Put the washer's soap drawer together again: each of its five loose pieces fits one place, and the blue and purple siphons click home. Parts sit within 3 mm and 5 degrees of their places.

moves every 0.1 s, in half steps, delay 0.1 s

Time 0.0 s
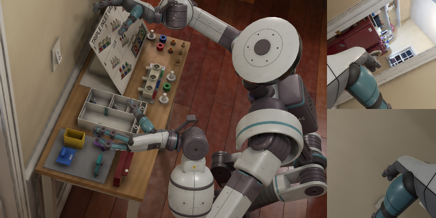C551 R496833618425509434434493575119t521486652i530630654m506630655e573902720 L506822500423490563564497577119t521513652i530370654m506370654e581929437

hold
R500496500e496508492 L500496500
R503488499e484524473 L503488499e488498514
R503476499e477530458 L503476499e480492523
R500468500e477524451 L502466501e481482526
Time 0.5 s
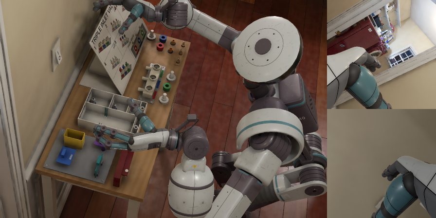C551 R496829618425509434434493574119t521486652i530630654m506630655e570905715 L506818500423490563564497577119t521513652i530370654m506370654e579928440

R500456500e481512452 L500458500e485472523
R502448501e481502449 L503448499e483464522
R502442501e478494447 L503442499e478456522
R500444500e481488452 L500444500e480454520
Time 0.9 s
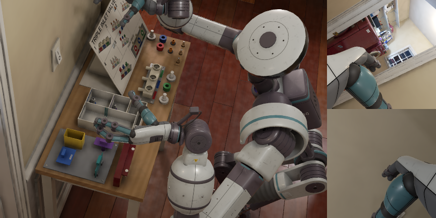C551 R496819618425509434433492574119t521486652i530630654m506630655e566906705 L507808500423490563564497577119t521513652i530370654m506370654e575920444

R498448499e486482460 L497448501500500500500e485458519
R500452500e492480466 L500452500e492462516
R501454498e494480470 L503454499e493462514
R503454499e495478471 L503454499e492462516
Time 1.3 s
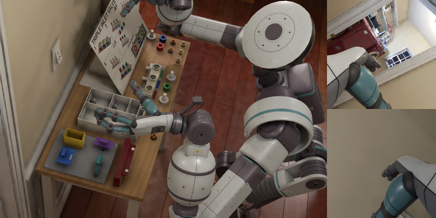C551 R496808618425509434433492574119t521486652i530630654m506630655e564901697 L507797500423490563564497577119t521513652i530370654m506370654e573911448

R501452498499500502500e495476471 L500452500e492460516
R500452500e495474471 L500452500e492460516
R499456502e499474473 L500456500501500503500e495464516
R500460500e500474474 L502458501e497466515
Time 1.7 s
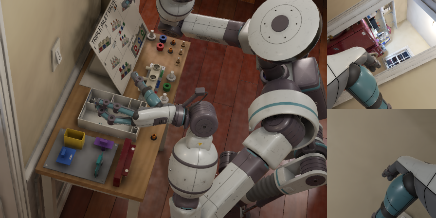C551 R497799618425508434433492574119t521486652i530630654m506630655e563896691 L507788500423490563564498577119t521513652i530370654m506370654e571903451

R500458500e500474471 L502458501e497464515
R501454498e500472471 L500456500e495460518
R501456498e503472471 L500456500e495462518
R500456500502502501500e504472469 L501456498e497460519
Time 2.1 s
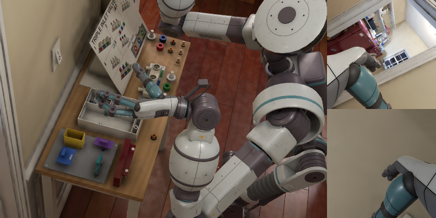C551 R497790617425508434433492574119t521486652i530630654m506630655e563890686 L507779500423489563564498577119t521513652i530370654m506370654e570896455

R502456501e505474467 L501456498e498462521
R500460500e509474468 L500458500e499464523
R500460500e510476463 L500460500e500466526
R497464501e511482457 L499466502e502470530
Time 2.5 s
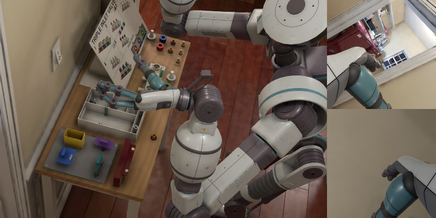C551 R497781618425508434434491574119t521486652i530630654m506630655e564885679 L507770500423489563564498577119t521513652i530370654m506370654e570888460

R496472499498500499500e517486456 L496472502499500497500e505474532
R496486499e521496457 L494484501e510484533
R494498501499500497500e514508454 L493496500e503498531
R493508500e503514463 L493506500e497506522
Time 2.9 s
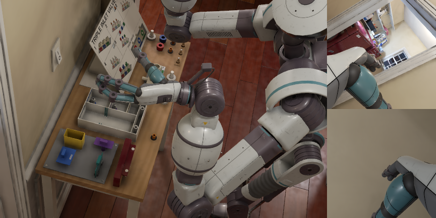C551 R496777618425509434433492574119t521486652i530630654m506630655e568884670 L507766500423490563564497577119t521513652i530370654m506370654e572885466

Re496508481
L500496500
hold
hold
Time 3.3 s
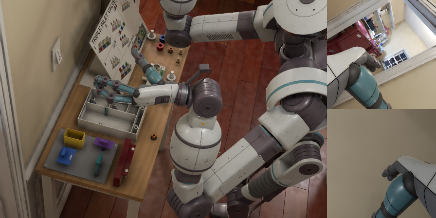C551 R495778618425509434433493574119t521486652i530630654m506630655e567885667 L506767500423490563564497577119t521513652i530370654m506370654e571886467

hold
Li501500500
Li502500500m502500500
Li503500500m503500500
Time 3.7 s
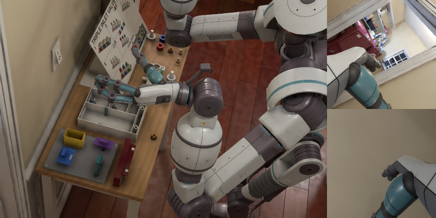C551 R495778618425509434434493574119t521486652i530630654m506630655e567885667 L506767500423490563564497577119t521514652i531371654m506370654e571886467

hold
hold
hold
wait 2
L498516499494504501500t500497501i501506501m500503500
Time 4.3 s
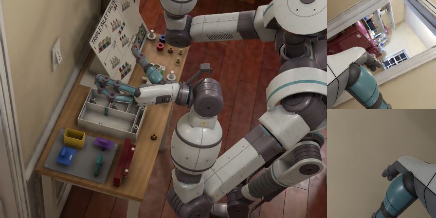C551 R495778618425509434433493574119t521486652i530630654m506630655e567885667 L506767500423490563564497577119t521514652i533371654m509370654e571886467

L498536499487510501500t500494501i501510501m500507500
R501500498 L496568499477518502500t500491501i500511500m500510500
L496592499468524505500t500490501i500510500m500511500
L494610498462528506500t500490500i500510500m500510500
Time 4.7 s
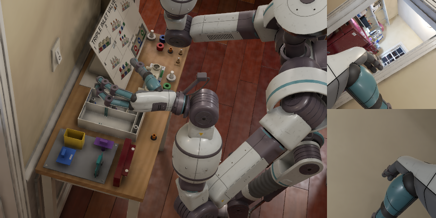C551 R496778618425509434433493574119t521486652i530630654m506630655e567885667 L505780501431499572572510569101t522504653i534384655m509381654e583897464

L494614498460530507500t500489500i500510500m500510500
L494616501458532506500t500490500i500510500m500510500
L493618503458532506500t500490500i500510500m500511500
L493618503460532507500t500490500i500511500m500511500e583528473
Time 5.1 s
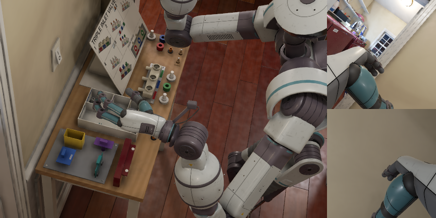C551 R496778618425509434433493574119t521486652i530630654m506630655e567885667 L505805501447519583583531546075t522491654i534397655m509394654e604908456

L491618503461532505500t500490500i500505500m500511500e568520478
L491618503459532504500t500491500i500505500m500505500e556510477
L492616504458532506500t500498500m500505500e544502477
L494618506458532506500t500498500e534498482
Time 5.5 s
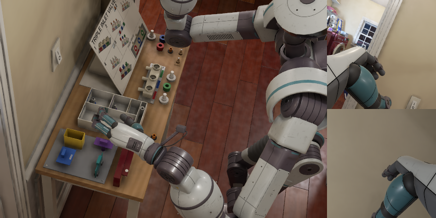C551 R496778618425509434433493574119t521486652i530630654m506630655e567885667 L504830502464542583588544516056t522481654i534405655m509404655e616911452

L494618506458532506500t500498500i500502500e525496483
L493616507458532506500t501485498i499508499m500507498e515490484
L493618507459530504500t500498500i500499500m501500500e510490485
L493616507459530504500i500497500e504488486
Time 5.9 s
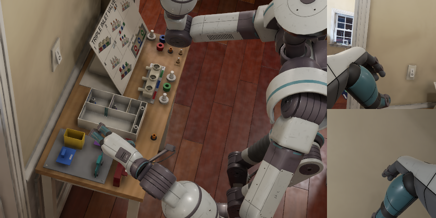C551 R496778618425509434434493574119t521486652i530630654m506630655e567885667 L503856503479564574586548483043t522473653i533410654m509409653e620910449

L493616507458532506500e500486486
L494616508458532506500i500499500e495484485
L493618510458530506500e494486487
L494612508458528506500e491486489
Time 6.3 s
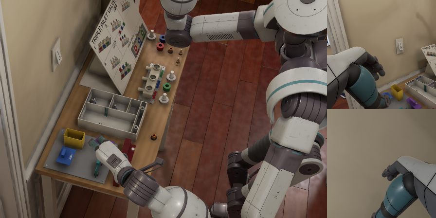C551 R496778618425509434434493574119t521486652i530630654m506630655e567885667 L502884504491585552575540447052t522478653i533406655m509406654e620908447

L496602509462528506500
L497578508472522503500
L499552504482514502500
L499524502490506501500
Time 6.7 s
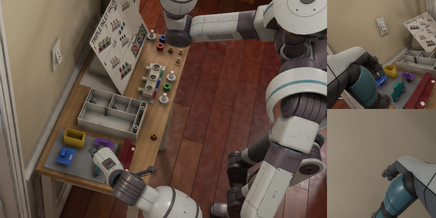C551 R495778618425509434434493574119t521486652i530630654m506630655e567885667 L502900505495593537565531431052t522478654i533406655m509406654e618906445

hold
hold
hold
L486504510497494501500t500497500i500501500m500502500
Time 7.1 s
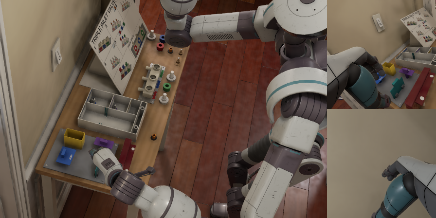C551 R496778618425509434434493574119t521486652i530630654m506630655e567885667 L502900505495593536565530431052t522478654i533406655m509406654e618905445

L471508522496488499500t500494500i500505500m500505500
L450514539491480499500
L434518552489474498500t500496500i500505500m500504500
L426520561487472498500t500496499i500502500
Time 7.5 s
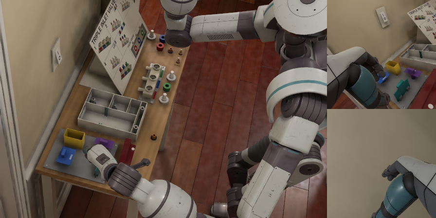C551 R496778618425509434434493574119t521486652i530630654m506630655e567885667 L492903512492595530574526438041t522472654i533411655m509411654e612906449

L422520564487470498500t501485497i500506499m499507498e439512553
L420520562487468498500t500499500i500501500m500501500e435514562
L420522562487468498500t499504501
L423522562486470500500
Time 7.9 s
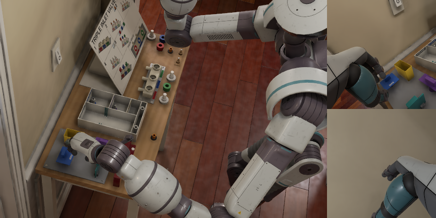C551 R496778618425509434434493574119t521486652i530630654m506630655e567885667 L476907524490598520586518453034t522468653i533413654m509414654e598908461

L427524560486470500500
L441528550486470500500
L458532535486470500500
L479528517490476501500
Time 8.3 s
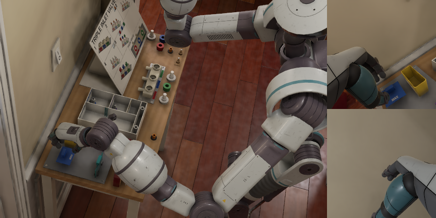C551 R495778618425509434434493574119t521486652i530630654m506630655e567885667 L464913534489599508595513470037t521471653i533413654m509413654e588909474

L493520507493484500500
L500510500
L502504501499496502500
hold
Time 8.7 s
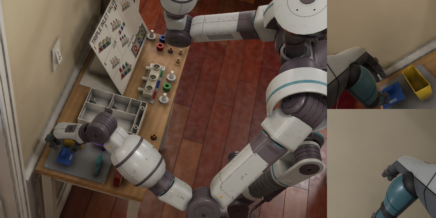C551 R496778618425509434434493574119t521486652i530630654m506630655e567885667 L463916535488599504597513477038t521471653i533413654m509413654e588910477

hold
L496514502500502500500t500497500i500501500m500502500
L492528504t500494500i500504500m500505500
L492536504500502500500
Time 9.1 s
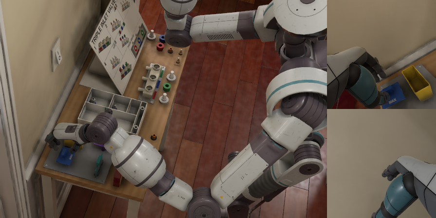C551 R496778618425509434434493574119t521486652i530630654m506630655e567885667 L462919535488599504596513477033t521468653i533414654m509415654e588911477

L493532503t500495500i500505500m500505500
L497524501t500496500i500504500m500505500
L498516499t500496500i500505500m500505500
Lt500495500i500505500m500505500
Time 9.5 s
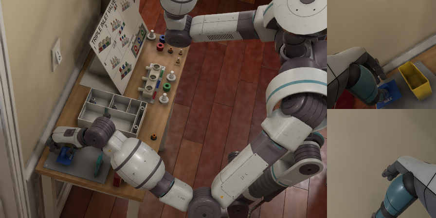C551 R496778618425509434434493574119t521486652i530630654m506630655e567885667 L461924536488599504596513476021t521462653i533420655m509422654e589913478

L500504500t500495500i500505500m500505500
Lt500495500i500505500m500505500
L500500500t500495500i500505500m500505500
Lt500495500i500505500m500505500
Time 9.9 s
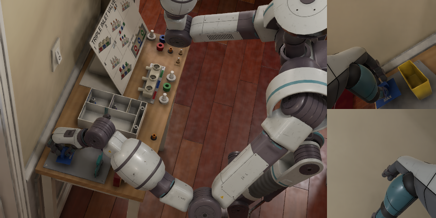C551 R496778618425509434434493574119t521486652i530630654m506630655e567885667 L461924536488599504596513476010t522457654i533426655m509427655e589913478

Lt500498499i500501499m500501499
Lt500493498i500502499m499502499
Lt501489496i499503498m499504497
Lt501487496i499505499m499506498
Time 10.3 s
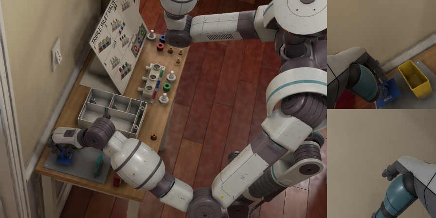C551 R496778618425509434433493574119t521486652i530630654m506630655e567885667 L461924536488599504596513477008t521456653i534427654m509428655e589913478

hold
L500498500i499506498
L500486500m500506497
L501468503
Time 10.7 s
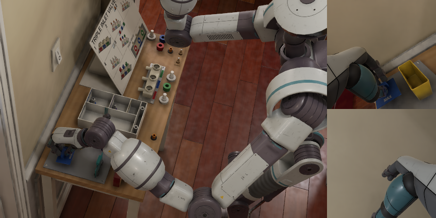C551 R496778618425509434433493574119t521486652i530630654m506630655e567885667 L461923536488599504596513477007t521456653i533427654m509429655e589912478

L503438509499502502500
L508418524
L516418556
L527440590
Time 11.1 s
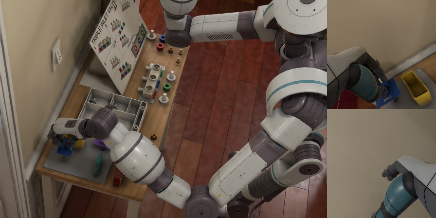C551 R496778617425509434434493574119t521486652i530630654m506630655e567885667 L463909541487599504596514476007t521456653i533427654m509429654e584909480

L533466613500502500500
L537482622
L537494625
L540502625499502502500
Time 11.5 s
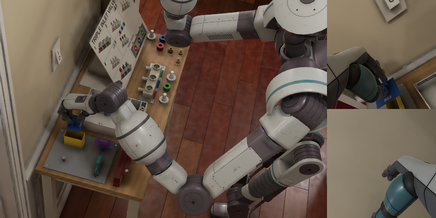C551 R496778618425509434434493574119t521486652i530630654m506630655e567885667 L471904565486599504596514475007t521456653i533427654m509429654e580911493

L540512625
L538516624
L536520620500502500500
L535526614e500512562
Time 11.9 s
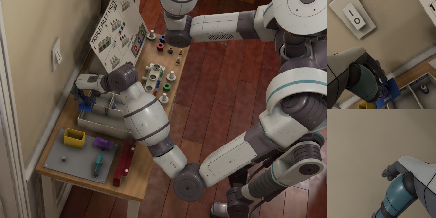C551 R496778618425509434434493574119t521486652i530630654m506630655e567885667 L479907590486599504595515474007t521456653i533427654m509429654e579915508

L531532595e492498531
L524532573501502503500e491494511
L513530542e499500504
L507524519
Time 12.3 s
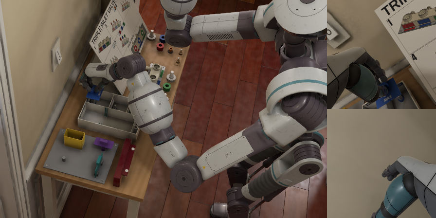C551 R496778618425509434434493574119t521486652i530630654m506630655e567885667 L484914607485599503595515473007t521456653i533427654m509429654e578915513

L501510506
hold
hold
hold
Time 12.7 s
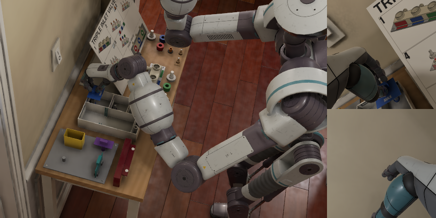C551 R496778618425509434434493574119t521486652i530630654m506630655e567885667 L484915607485599504595516473007t521456653i533427654m509429654e578916513

hold
L500504500499500497500
L497506501498502496500
L496510502498502496500
L497512501
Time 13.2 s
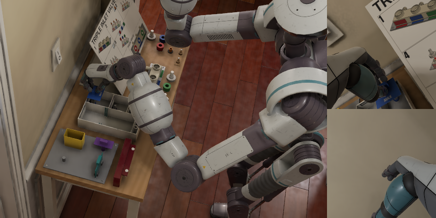C551 R496778618425509434434493574119t521486652i530630654m506630655e567885667 L484916607487599503595514472007t521456653i533427654m509429654e578915514

L500512500
L501510498
L500512500
L500514500
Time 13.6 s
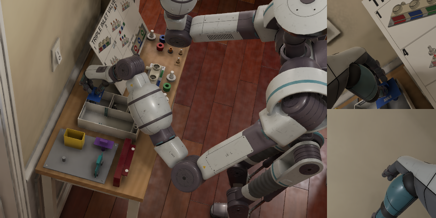C551 R496778618425509434433493574119t521486652i530630654m506630655e567885667 L484919607487599503595513472007t521456653i533428654m509429654e579916514

L500512500
L500510500
L500510500
L500512500
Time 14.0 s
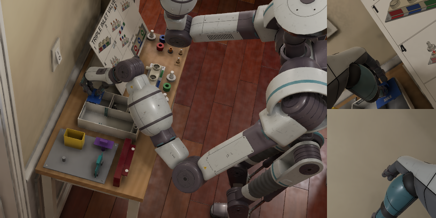C551 R496778618425509434433493574119t521486652i530630654m506630655e567885667 L484921607487599503595513472007t521456653i533428654m509429654e580917514

L500512500
L500512500
hold
hold
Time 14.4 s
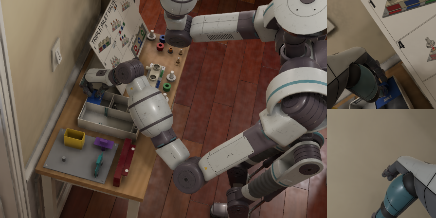C551 R496778618425509434434493574119t521486652i530630654m506630655e567885667 L484923607487599503595513472007t521456653i533428654m509429654e581918513

hold
Lt501485495i499506498m499507497
L500504500t503474490i498511496m499512494
L500506500t504466485i498515494m498515492
L500510500i498516494m498516492
L500512500
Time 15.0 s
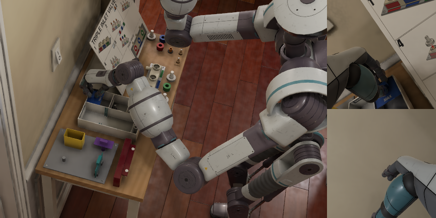C551 R496778618425509434434493574119t521486652i530630654m506630655e567885667 L484924607487599503595513472006t521454653i534428654m508429654e581918513

L502514501
L500520500
L500524500
L500528500
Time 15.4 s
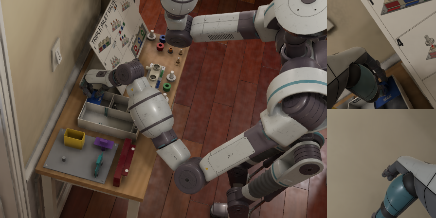C551 R496778618425509434434493574119t521486652i530630654m506630655e568885667 L484924608486599503595514472005t521454653i534428654m508429654e581918513

L500532500
L500536500
L498540499
L498544499
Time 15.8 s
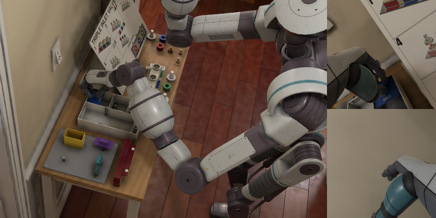C551 R496778617425509434433493574119t521486652i530630654m506630655e568885667 L484925608486599504595515472005t521454652i534428654m508429654e582918513

L498548499
R491504503 L494504501500500500500
R489504502 L496504499499500497500
hold
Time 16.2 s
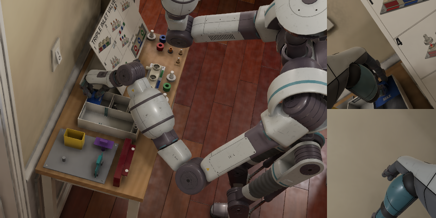C551 R495779618425509434434493574119t521486652i530630654m506630655e568886667 L484924608486599504595514472005t521454652i534427654m508428654e582919514

hold
R503500499
hold
Lt504472489i497514495m500514494
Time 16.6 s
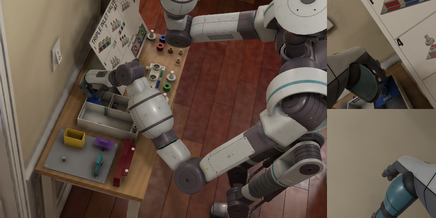C551 R496778618425509434434493574119t521486652i530630654m506630655e568885667 L484924608486599504595514472005t521454652i534427654m508428654e582918514

L501506498498502499500t501488496i499506498m500506497
L501504498t500500499i500499500m499500500
Lt500501500m499500500
L501502498m500499500
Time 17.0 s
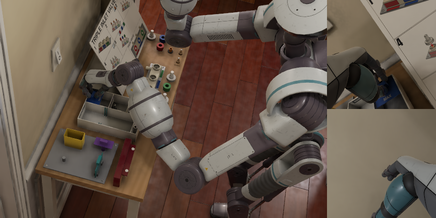C551 R496778618425509434434493574119t521486652i530630654m506630655e568885667 L484924608487599503595514471009t521456652i534425655m507427655e581918513

L501498498t500501500i500499500
L500494500t500501500i500498500m500498500
L500486500t500507500i500494500m500494500
L501480498500498500500t500510500i499490499m501491499
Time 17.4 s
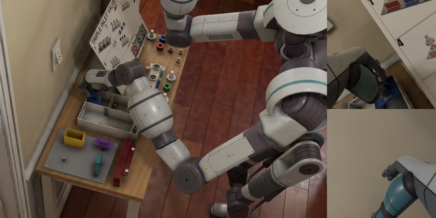C551 R495778618425509434433493574119t521486652i530630654m506630655e567885667 L484923607487599503595513471015t521458653i534423655m508424655e581918514

L504472486500486500500t500512501i499489500m501489500
L509466472500472500500t500509500i500493500e489488495
L513466456500458500500i500498500e483482482
L515474441500448500500t500503500e491490489
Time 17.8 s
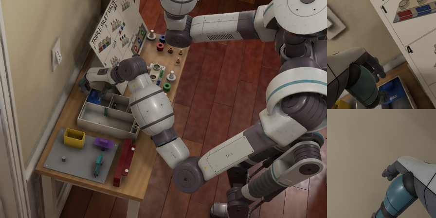C551 R496778618425509434433493574119t521486652i530630654m506630655e568885667 L485916602486599501598514488037t521470653i534413654m509413655e579916512

L520484434501442498500e506506506
L519486431499440497500e509510515
L519488431498440499500
L519492431498442499500
